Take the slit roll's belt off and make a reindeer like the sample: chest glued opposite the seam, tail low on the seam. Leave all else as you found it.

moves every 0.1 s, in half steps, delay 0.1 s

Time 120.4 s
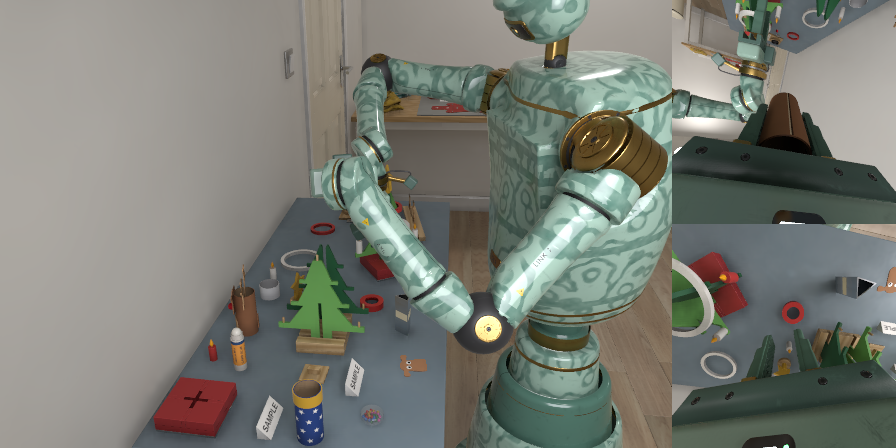C524 R512642555500600499526499403028e526560623 L497592510491531595400500491045e550624437

R437454583502484500500
R439456585502484500500
R443462587502484500500
R448468592500484500500
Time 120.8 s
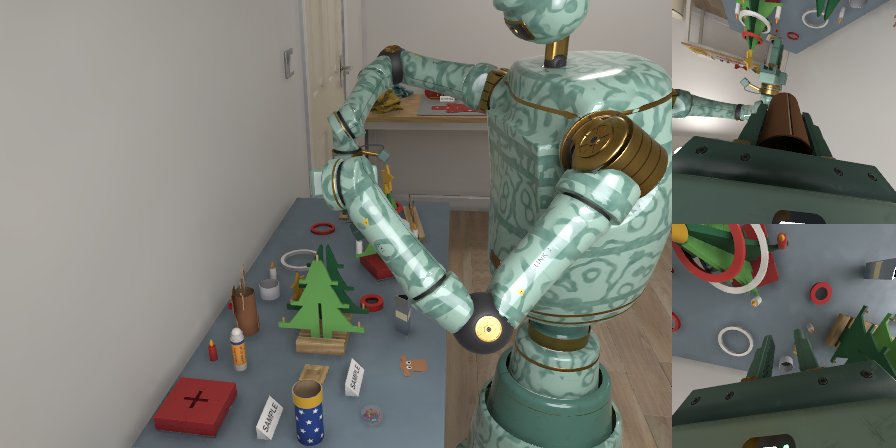C524 R500633570500600500535500406028e533558631 L497592510491531595400500491045e550624437

R457480599500484500500
R464492606502484500500
R478508606502484500500
R490522604502482500500
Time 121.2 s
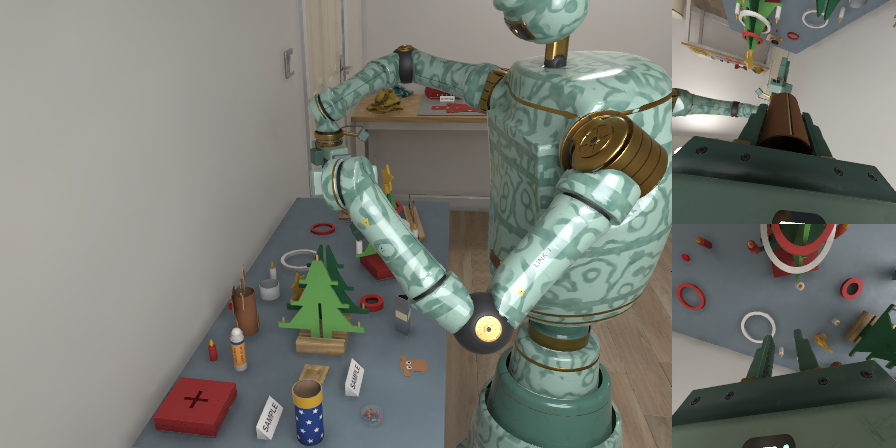C524 R490629593500600499547499412028e544561642 L497592510491531595400500491045e550624437

R504536602502482500500
R516546601502484500500
R525554595500484500500
R531560591500482502500
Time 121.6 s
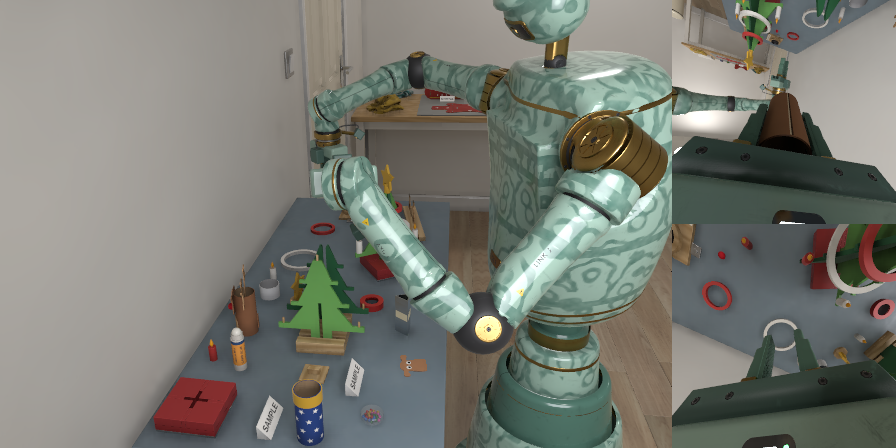C524 R491637615501600500558499418028e555567649 L497592510491531595400500491045e550624437

R535562590502482502500
R534562588502484500500
R534562586500484500500
R534562586500484500500
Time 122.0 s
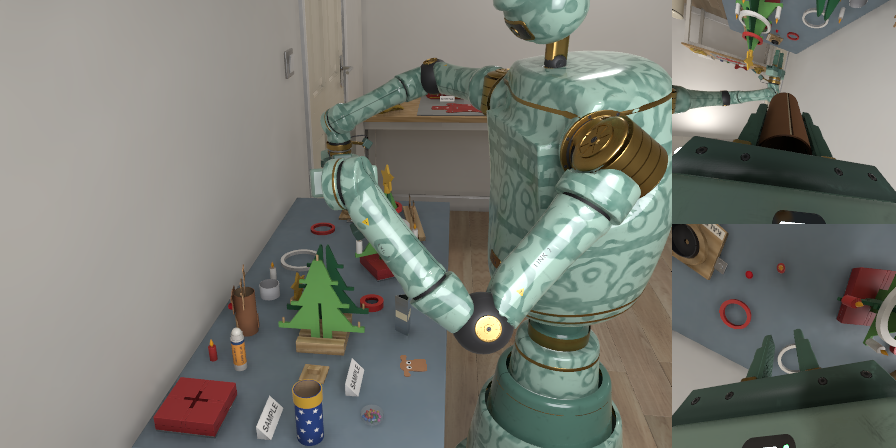C524 R497650633500600500567500426028e564572653 L497592510491531595400500491045e550624437

R534562586500484500500
R534560584502484500500
R527546565502486500500
R518530544500490500500
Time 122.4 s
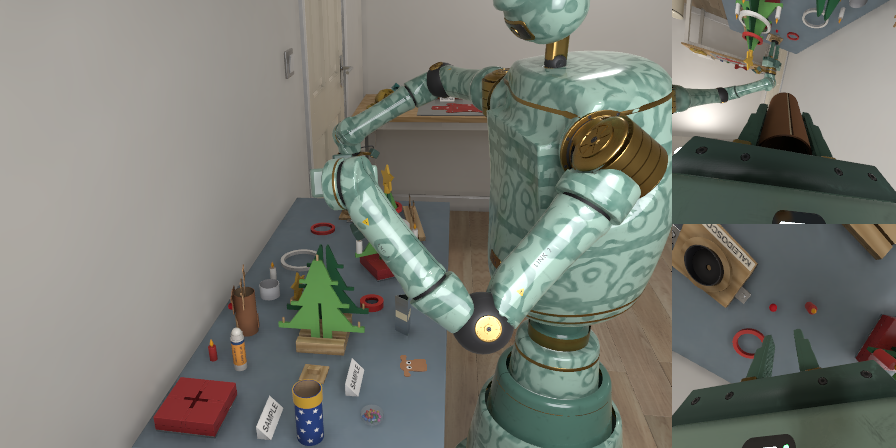C524 R503662649500600500574500433028e567573654 L497592510491531595400500491045e550624437

R509514521
hold
hold
hold
